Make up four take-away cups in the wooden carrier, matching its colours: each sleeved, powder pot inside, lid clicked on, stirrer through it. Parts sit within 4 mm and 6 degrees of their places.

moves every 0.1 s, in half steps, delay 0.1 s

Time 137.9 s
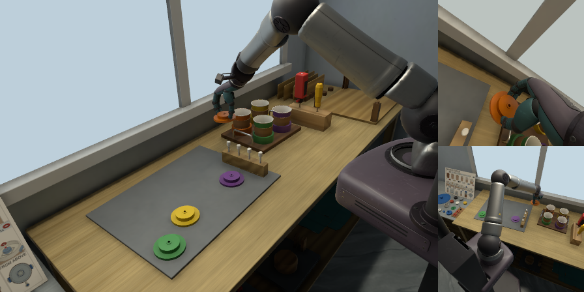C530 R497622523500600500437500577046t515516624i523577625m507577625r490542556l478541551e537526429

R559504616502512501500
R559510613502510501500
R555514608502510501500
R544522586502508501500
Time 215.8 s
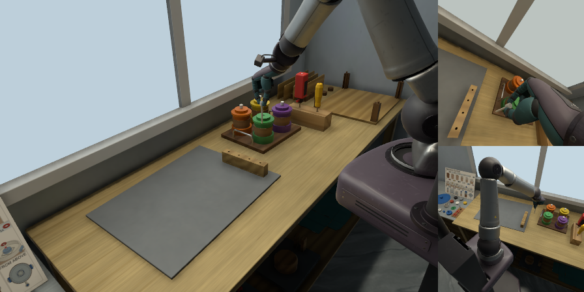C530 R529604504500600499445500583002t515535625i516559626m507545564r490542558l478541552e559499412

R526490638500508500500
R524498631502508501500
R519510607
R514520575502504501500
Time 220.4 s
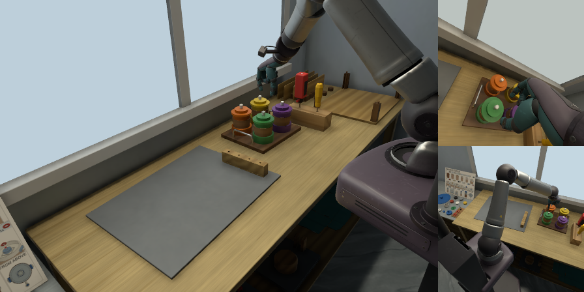C530 R537604530500600500450500586032t515514625i515579625m506543574r490540565l478540557e554509430

R533482432l501499502
R522496459
hold
hold
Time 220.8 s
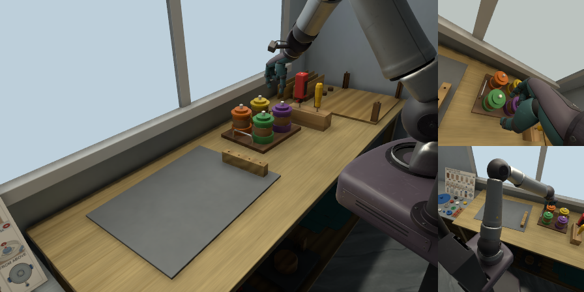C530 R542599518500600501450499587032t515514625i515579625m506543574r490540566l479539560e560501420

hold
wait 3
R504498498
hold
hold
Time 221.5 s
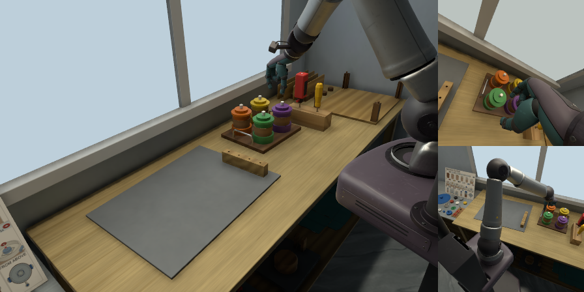C530 R542599517500600500450500586032t515514625i515579625m506543574r490540566l479539560e560501420

R503498500
hold
hold
hold
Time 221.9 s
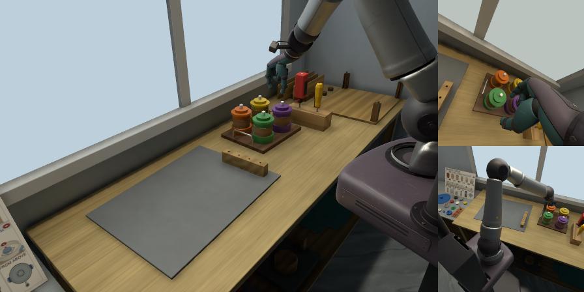C530 R543599517500600500450500586032t515514625i515579625m506543574r490540566l479539560e560500420

hold
hold
hold
hold
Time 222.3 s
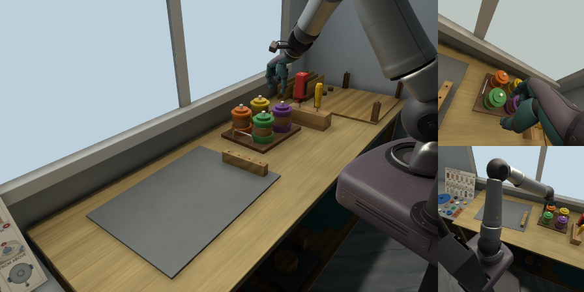C530 R543599517500600500450500586032t515514625i515579625m506543574r490540566l479539560e560500420

done
